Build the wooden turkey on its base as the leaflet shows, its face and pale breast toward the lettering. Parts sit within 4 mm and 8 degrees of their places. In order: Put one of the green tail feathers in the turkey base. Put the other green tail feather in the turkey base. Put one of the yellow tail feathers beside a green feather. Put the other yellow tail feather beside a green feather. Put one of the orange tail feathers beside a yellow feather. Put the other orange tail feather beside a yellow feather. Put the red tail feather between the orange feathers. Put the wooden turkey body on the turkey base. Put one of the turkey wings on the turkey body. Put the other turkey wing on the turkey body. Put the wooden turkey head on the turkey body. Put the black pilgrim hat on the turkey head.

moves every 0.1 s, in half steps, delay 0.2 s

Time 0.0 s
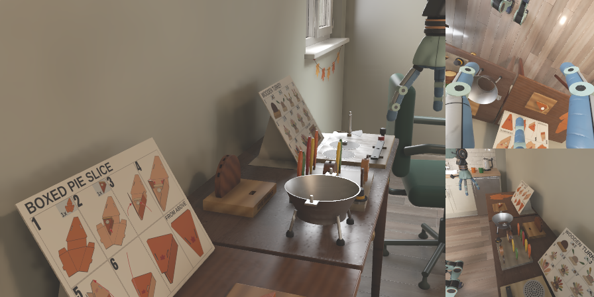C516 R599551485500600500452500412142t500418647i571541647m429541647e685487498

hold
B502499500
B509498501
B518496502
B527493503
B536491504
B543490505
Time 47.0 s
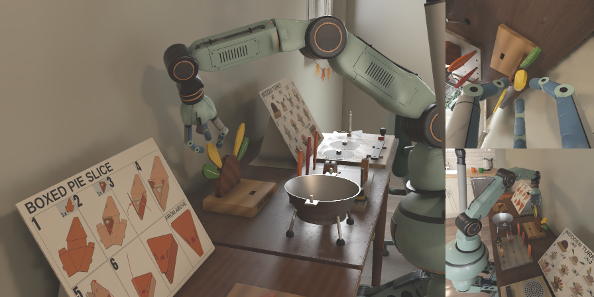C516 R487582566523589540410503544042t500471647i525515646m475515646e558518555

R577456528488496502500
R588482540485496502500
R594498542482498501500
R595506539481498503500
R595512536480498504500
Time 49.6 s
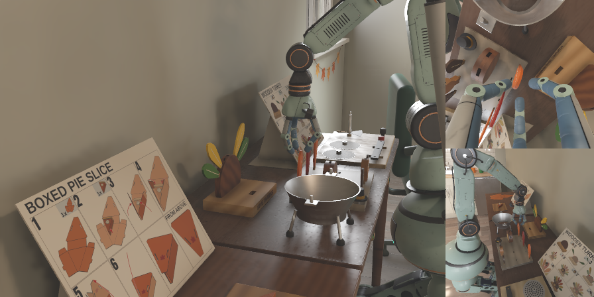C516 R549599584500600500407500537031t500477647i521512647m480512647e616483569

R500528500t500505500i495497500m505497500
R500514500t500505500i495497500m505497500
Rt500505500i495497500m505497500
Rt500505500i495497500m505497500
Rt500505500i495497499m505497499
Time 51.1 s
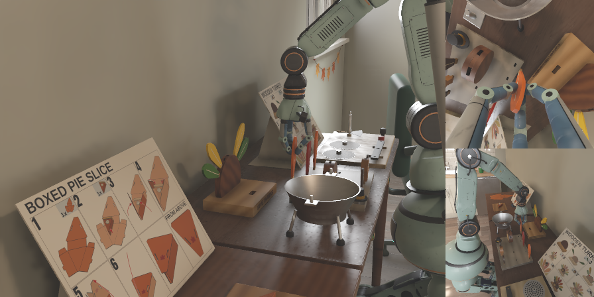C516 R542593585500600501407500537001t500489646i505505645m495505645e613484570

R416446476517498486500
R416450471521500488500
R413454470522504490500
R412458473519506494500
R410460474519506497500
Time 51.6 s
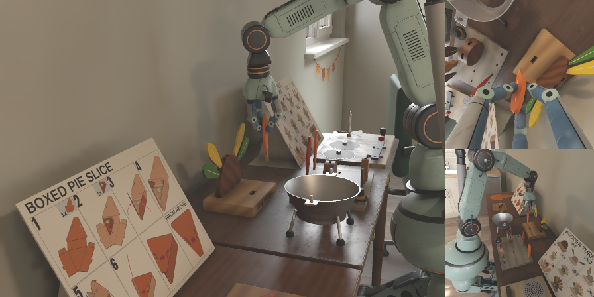C516 R520578580512598516407505537001t500489646i505505645m495505645e593490569

R411466476517506498500
R415478478512504498500
R425498489509504500500
R443516500
R468524504
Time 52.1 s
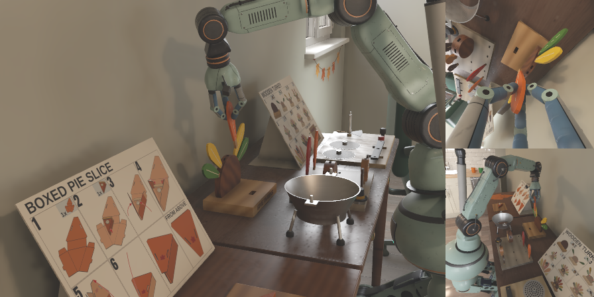C516 R497568575517594529409503542001t500489646i505505645m495505645e571504563

R489524506
R499514503
hold
hold
hold
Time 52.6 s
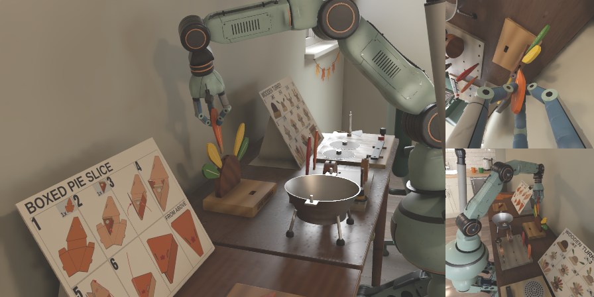C516 R491573575517594530410502543001t500489646i505505645m495505645e567508563

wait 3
R503510501
R505520502
R506520503
R504514503
R502512504
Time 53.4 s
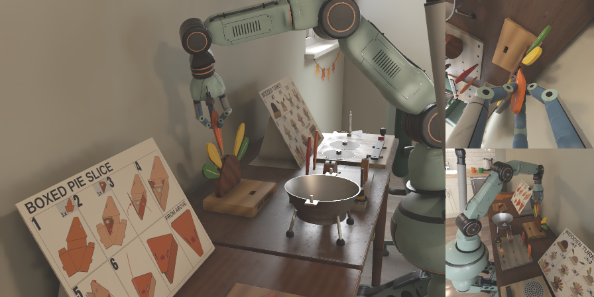C516 R492576576516594530410502543001t500489646i505505645m495505645e568507563

R500510504
R501508506
R503508505
hold
hold
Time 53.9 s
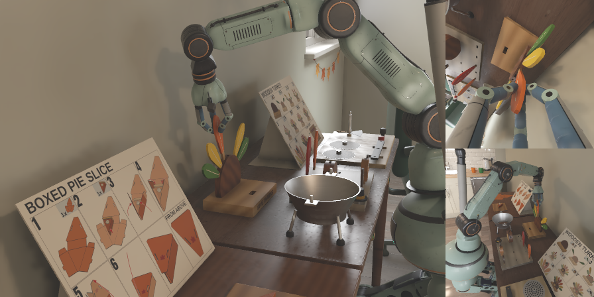C516 R492579577516594530410502543001t500489646i505505645m495505645e568507564

hold
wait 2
R502512504
R504522507
R505522509
R502520508
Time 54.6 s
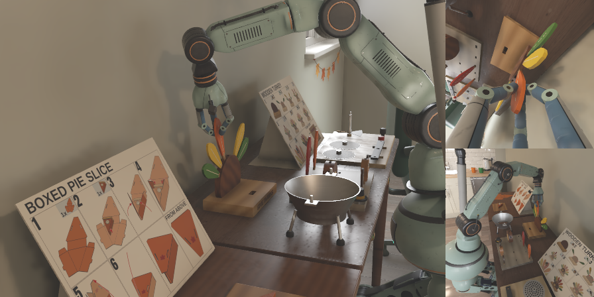C516 R493582578516594530410502543001t500489646i505505645m495505645e568507564

hold
R500504500
hold
hold
hold
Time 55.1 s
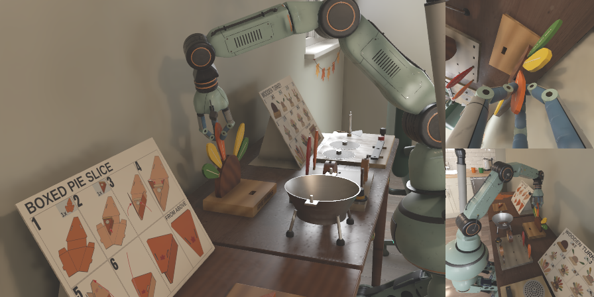C516 R493584579516594530410502543001t500489646i505505645m495505645e568507564

Rt500511494i487491491m513492491
Rt500499500i499500500m501500500
Rt500498500i502501500m498501500
Rt500496500i503502500m497502500
Rt500495500i507503500m494503500
Rt500494500i507503500m493503501
Rt500497501i507502501m493502502
hold
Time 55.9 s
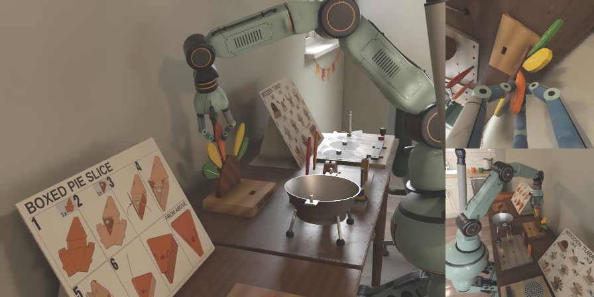C516 R493584579516594530410502543012t500483646i510507646m490508645e568507564

hold
hold
Rm499500500
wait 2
R497482495t500489500i511506500m490506500
R493460488
R494436481m491505500
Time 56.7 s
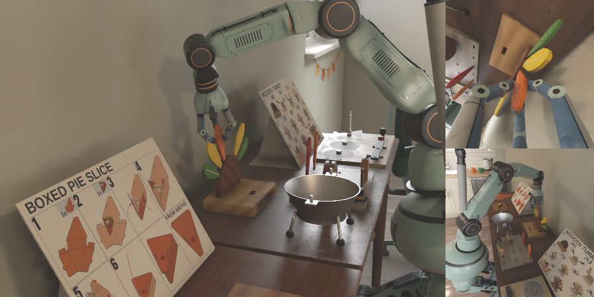C516 R493584579516594530410502543021t500481647i516509646m484509647e568507564

R498420480
R523424505499498498500
R553442537496498497500
R569464558495498498500
R575484566495498498500
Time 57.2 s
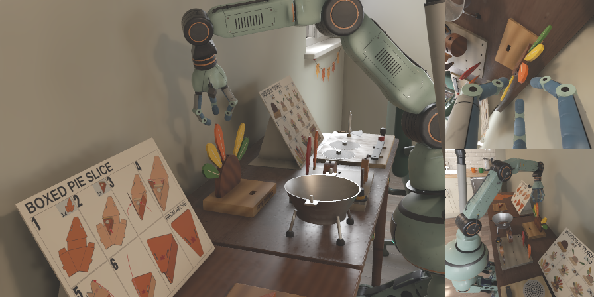C516 R495566577516594530409503542044t500470647i526515646m474515647e574502565

R580494566495498498500
R583500564495498498500
R585506563495498498500
R584508561495498498500
R583512559496498500500
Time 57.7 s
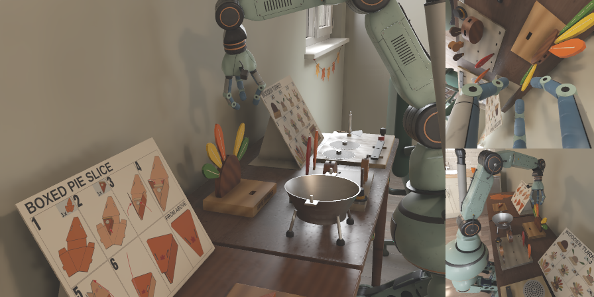C516 R517563595516596525408505539044t500470647i526515646m474515647e595490571

R582514562494498501500
R579516564494500501500
R578520567496500502500
R574522569497498504500
R572524568497498504500
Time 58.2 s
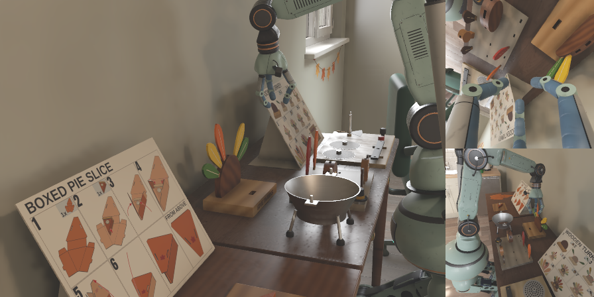C516 R540567612514597519408506538044t500470647i526515646m474515647e612484571

R570526569499500503500
R572530568502500504500
R571534562503500505500
R565538556503502505500
R547544540
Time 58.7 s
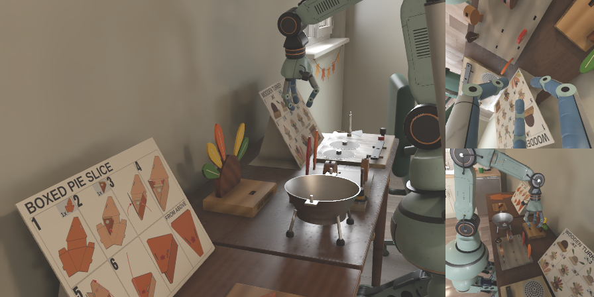C516 R560575631510598518407502537044t500470647i526515646m474515647e618483567

R530548525503500501500
R513540511
R504528503
R500516500
hold
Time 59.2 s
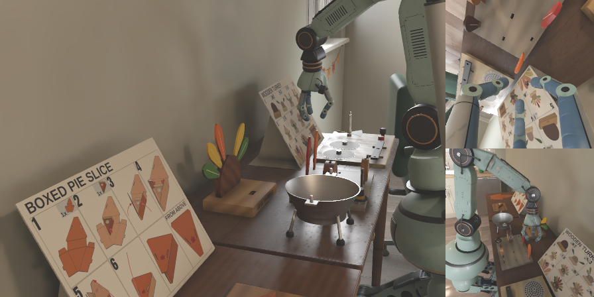C516 R570586638507598519407500538044t500470647i526515646m474515647e616483569

hold
hold
hold
R504516495t500506500i496498500m505497500
R510534492
R508550493500498500500t500506500i496498500
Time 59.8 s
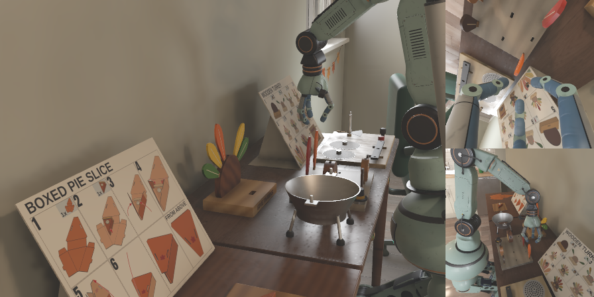C516 R570587638508598519407500538044t500470647i526515646m474515647e615483569

R504560498t500506500i496498500m505497500
R500562500t500506500i496498500m505497500
R498556501t500506500i496498500m505497500
R499542498t500506500i496498500m505497500
R499528498t500506500i496498500m505497500
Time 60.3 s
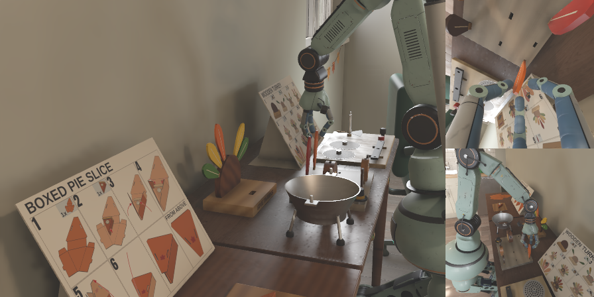C516 R571602637508598519407500537027t500480647i520512647m482510647e609485575

R500512500t500506500i496497500m505497500
Rt500506500i496497500m505497500
Rt500506500i496497500m505497500
Rt500501499i495497500m501499499
Ri495497500
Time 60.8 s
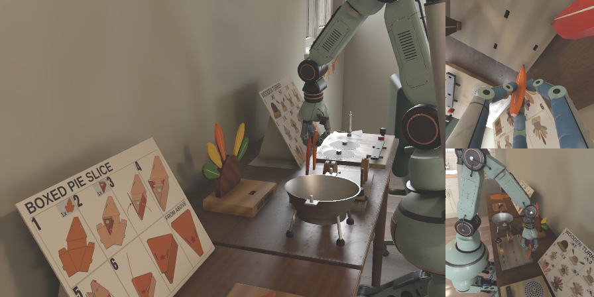C516 R571607637508598519407500537013t500488648i515509647m488507647e608486577

Ri494496500
R500498500i494496499
R500480500i496497499
R499456498t500510495i489493493m511493494
R487434493498502501500t500519490i481488485m521487486
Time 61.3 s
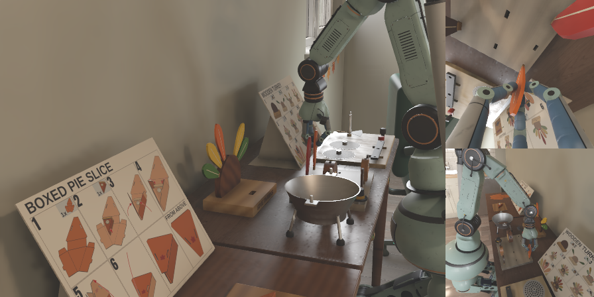C516 R571607637508598519407500537009t500487647i509506648m488507647e609486576

R473422488496504502500t500525485i475484478m527484479
R452424474493504504500t500524485i478484481m521485483
R434434463489504506500i479483481m522485481
R426442456488506507500t500522486i477484480
R420446455486506508500
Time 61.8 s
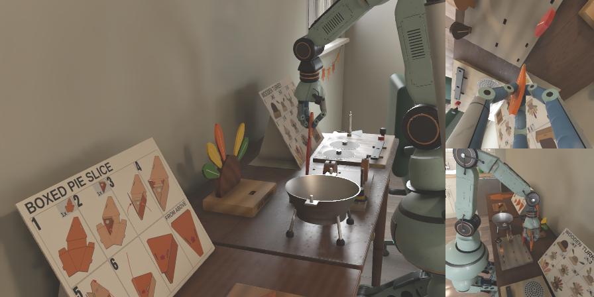C516 R563588633506599516408499539001t500490646i505506645m494506644e614483570

R417452457485504506500
R414456456485502506500
R412460457485500506500
R411464458485500506500
R408468457484500504500
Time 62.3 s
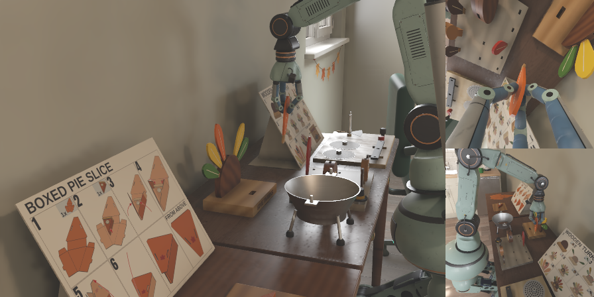C516 R540574620500600504410499543001t500490646i505506645m494506644e609485573

R408472457484498504500
R408480457484498504500
R413492461486498503500
R426512477
R445530491496500502500
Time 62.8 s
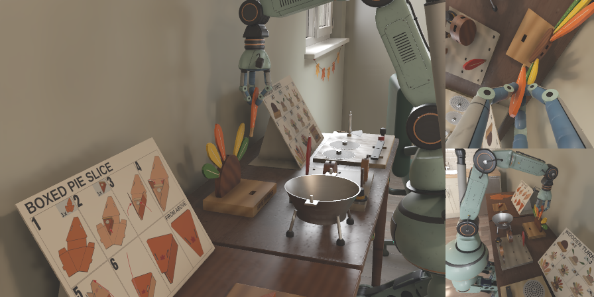C516 R515566608497599490409502542001t500490646i505506645m494506644e593492579

R469534497496500502500
R487528498
R497514499
R500506500
hold
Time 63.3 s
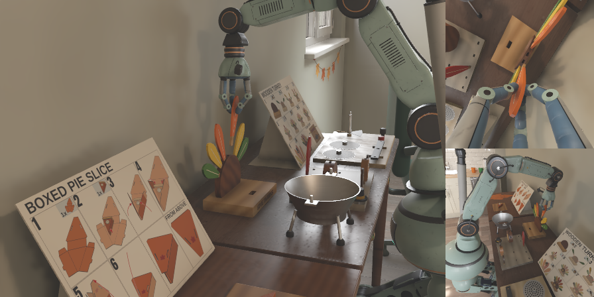C516 R505573606497599486409503541001t500490646i505506645m494506644e586496581

hold
hold
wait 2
R501508497500498500500
R501516493499498498500
R500516491497498499500
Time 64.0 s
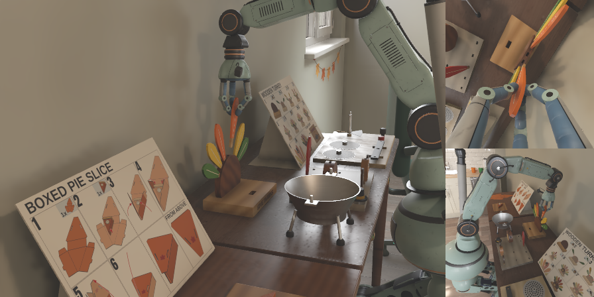C516 R505574606497599486409503540001t500490646i505506645m494506644e586496581

R499514494
R499512498500498500500
R500510500
R500510500
R499510498
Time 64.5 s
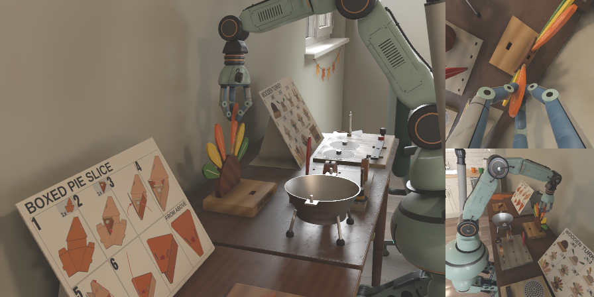C516 R505578604497599485408503539001t500490646i505506645m494506644e585496581

hold
R498502501
hold
hold
hold
R498510496
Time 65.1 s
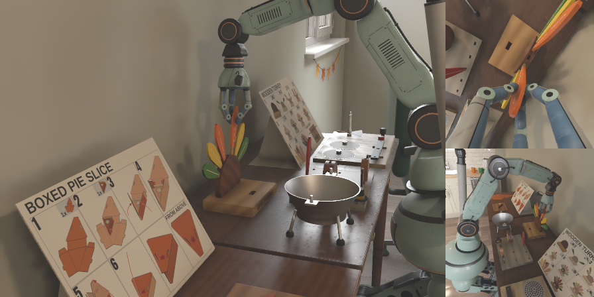C516 R505579604498599485408503539001t500490646i505506645m494506644e585497581

R496520493
R496524493
R497520495
R498512496
hold
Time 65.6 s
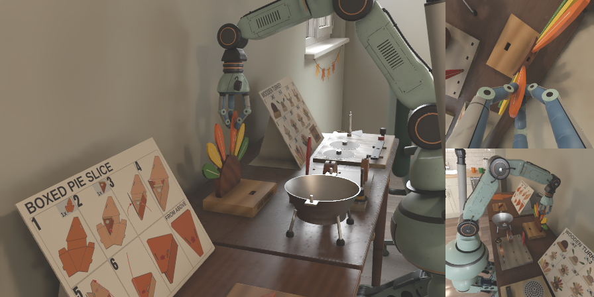C516 R504584603498599485408503539001t500490646i505506645m494506644e583497581

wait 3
Rt500512494i487491491m512492492
Rt500500499i499500500m501500500
Rt500498500i502501500m498501500
Rt500496500i503502500m497502500
Rt500494500i507503500m495502500
Rt500494500i508502501m494502501
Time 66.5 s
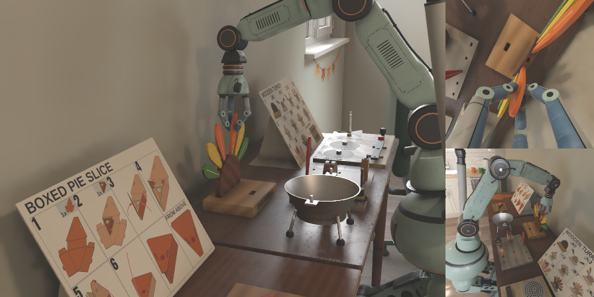C516 R504584603497599485408503539006t500487646i506507646m492507645e583498581

Rt500496500m494501502
Rt500499500i505501501
Rm497501501
hold
Ri501500500
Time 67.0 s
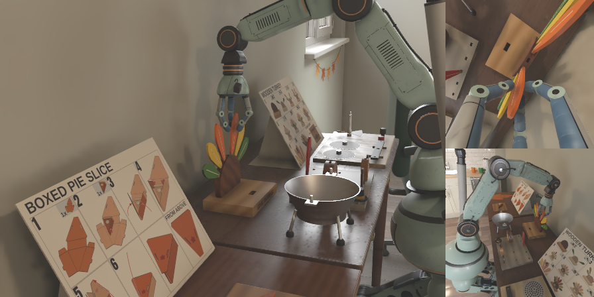C516 R504584603497599485408503539020t500481646i515510647m485509646e583498581

Rm499500500
hold
R501490502t500489500i510505500m490506500
R500470504
R500446509
R502424512m496502500
R522422515502500499500
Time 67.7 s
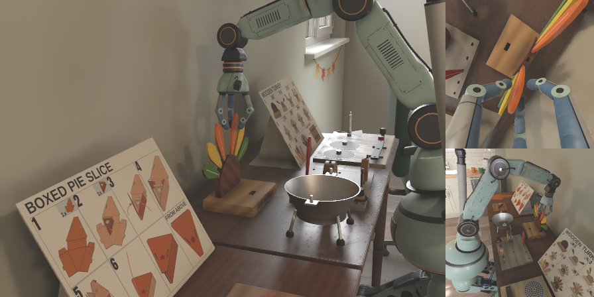C516 R504580603497599485408503539039t500472646i523513647m477514646e584497581

R556442519504500500500
R583468518506500499500
R598490517506500499500
R599508514506500499500
R600522511508498498500
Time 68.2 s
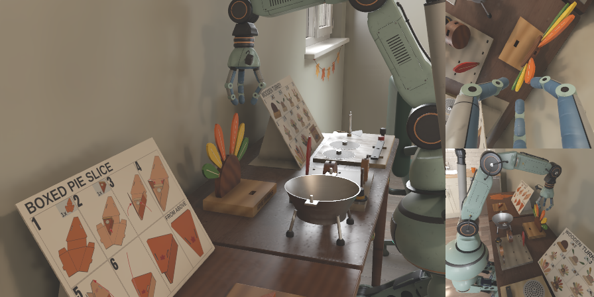C516 R517564608497599489408502539043t500470646i526515647m474515646e599489577

R598530512510498497500
R595538511509498495500
R592542509507498496500
R584546508507498496500
R572548502507498496500
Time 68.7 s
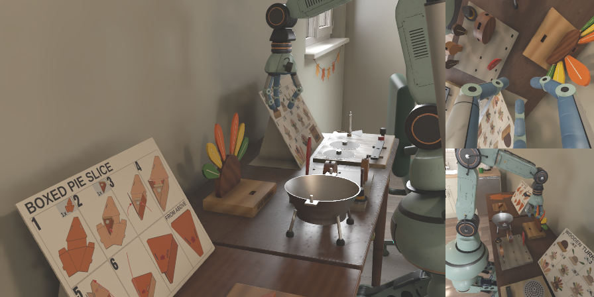C516 R545572611499600496407500538043t500470646i526515647m474515646e617483568

R549550494
R527544492
R511534496502500499500
R504520500
R502510499
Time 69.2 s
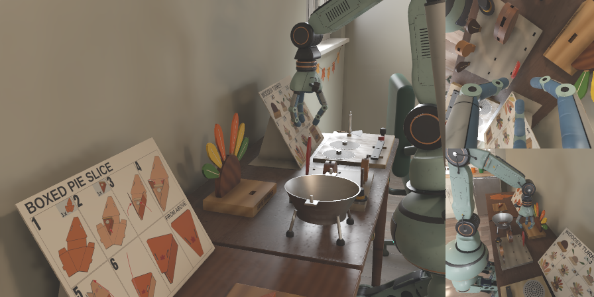C516 R559585611500600500407500537043t500470646i526515647m474515646e621482565

hold
hold
hold
hold
R503516501t500505500i495498500m504498500
R504534500
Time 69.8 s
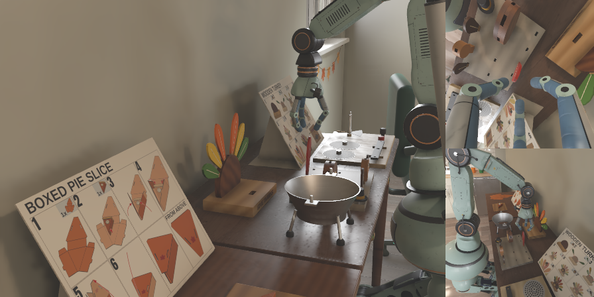C516 R559587611500600500407500537043t500470646i526515647m474515646e621482565

R504548498i496498500m504498500
R502556499t500505500i496497500m504498500
R502556499i496497500m504498500
R500550500t500505500i496497500m504497500
R500538500t500505500i495497500m504497500
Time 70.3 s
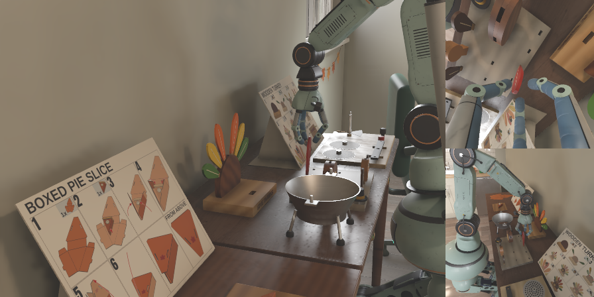C516 R560600611500600500407500537030t500478646i520511647m480512646e615483569

R500526500t500505500i495497500m504497500
R500512500t500505500i495497500m504498500
Rt500505500i495497500m504498500
Rt500505500i495497500m504498500
Rt500505500i495497500m504498500
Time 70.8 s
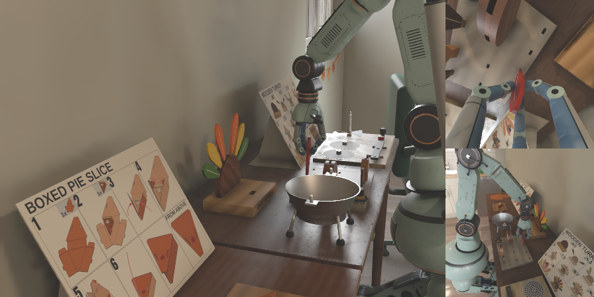C516 R560606611500600500407500537015t500485646i513507647m485509647e612484572

Rt500501500i495497500m504497500
Rt500499500i500500499m505497500
R500496500m505497500
R500478500i501500499m505496499
R496454500m505496499
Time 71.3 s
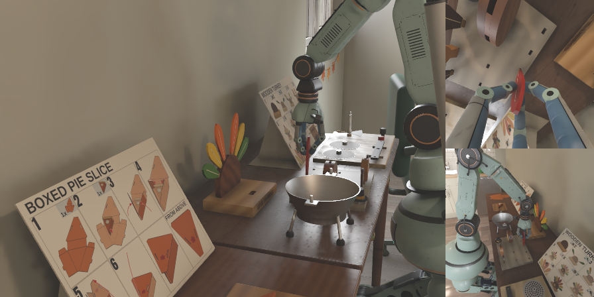C516 R560605611500600500407500537009t500486647i510506647m490506647e612484572

R479432500t500506497i495496497m506496496
R460420497499500498500t500516492i484490490m515491489
R438420484t500523487i475485482m523486481
R425428468497502499500t500524485i475485479m524484479
R418438459496502497500t500523486i476485480m525484478
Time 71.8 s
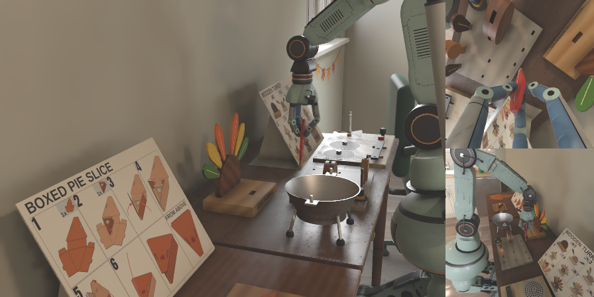C516 R552587609501600500407500537002t500488646i507504645m495504645e616483569

R413446459498502496500
R410448461499504498500
R409450463
R407450464500502500500
R407450464500504500500
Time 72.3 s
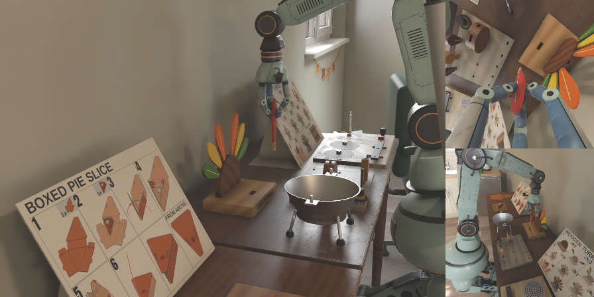C516 R528571599503600499408503539001t500488646i506505644m496504645e606486572

R405458464
R407472469498502501500
R418498484
R435524497500502500500
R463532502
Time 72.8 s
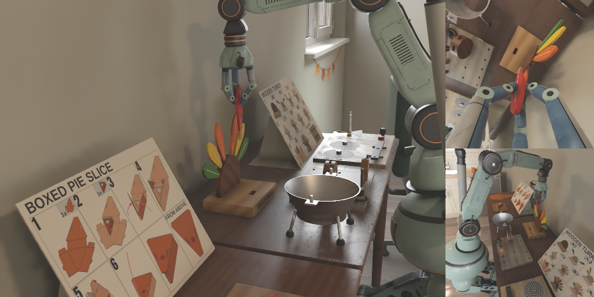C516 R503563591504600499409503541001t500488646i506505644m496504645e586494574

R486530503
R498516501
hold
hold
hold
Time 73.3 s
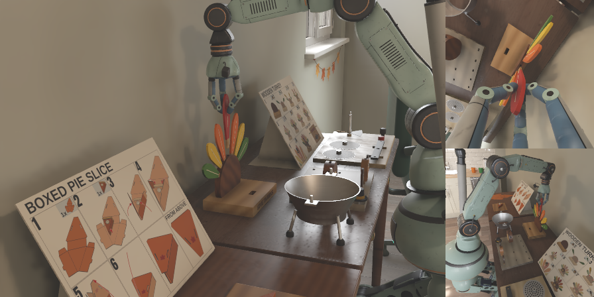C516 R498568591503600499409503542001t500488646i506505644m496504645e581498575

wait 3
R500510500
R499520498
R499520498
R502516499
R500512500
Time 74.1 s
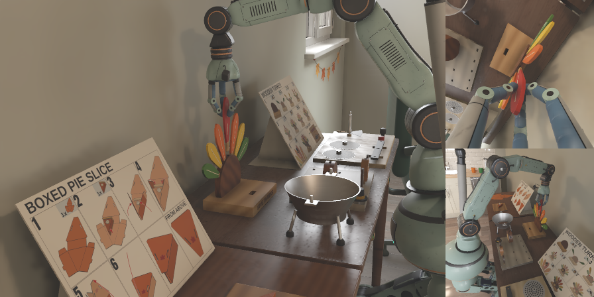C516 R498571591504600499409503542001t500488646i506505644m496504645e581498575

R499508503
R499510503
R501510502
hold
R500502500
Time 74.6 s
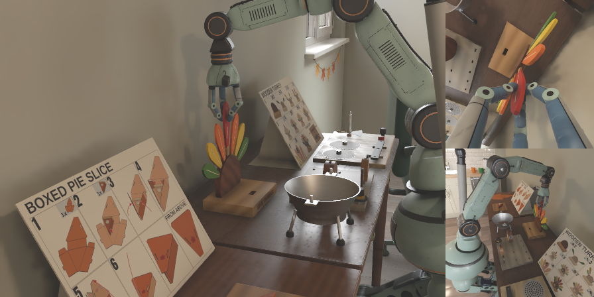C516 R498574591503600499409503542001t500488646i506505644m496504645e581498575

hold
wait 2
R500510500
R500522500
R501526502
R501522502
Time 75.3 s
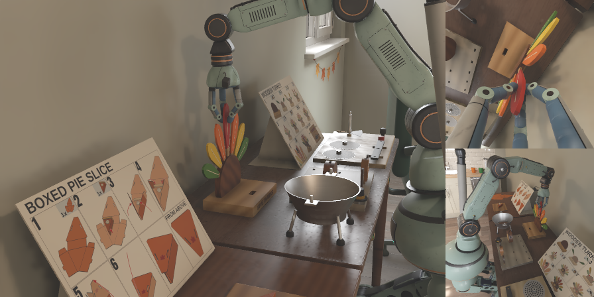C516 R498576591503600499409503542001t500488646i506505644m496504645e580498575

hold
hold
R500502500
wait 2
Rt500512494i487492492m513491491
Rt500501500i499500500m501500500
Rt500498500i502501500m498501500
Rt500496500i503502500m497502500
Rt500494500i506502500m492504500
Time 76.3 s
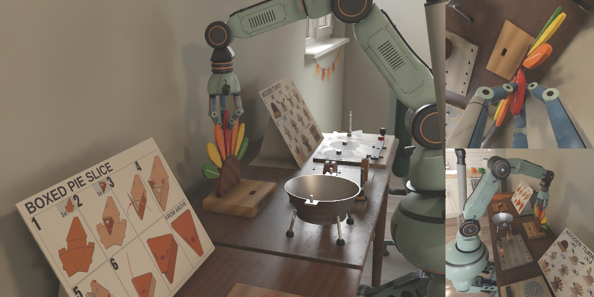C516 R498580591503600499409503542003t500487647i507505645m495505646e580499575

Rt500493500i506502501m492503501
Rt500497500i506502501m493502501
Ri504502501m495501501
Rt500502500
Rt500501500
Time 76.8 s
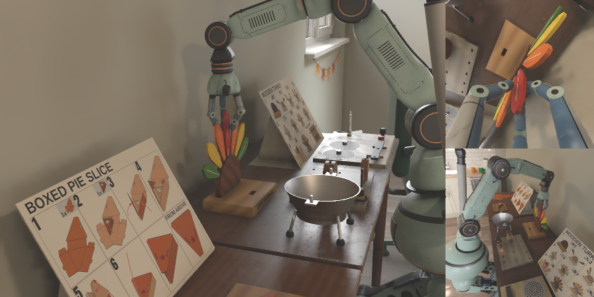C516 R498580591503600499409503542019t500480647i514508646m486509647e580499575

hold
hold
hold
hold
R498482501t500488500i511506500m490506499
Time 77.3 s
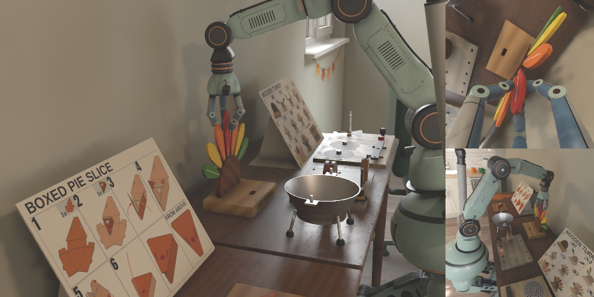C516 R498580591503600499409503542021t500481647i515509646m484509647e580499575

R498460501t500477500i521512500m479512499
R502436499t500478500i520512500m480511500
R512422500i514508500m486508500
R538430511
R562452525500498500500
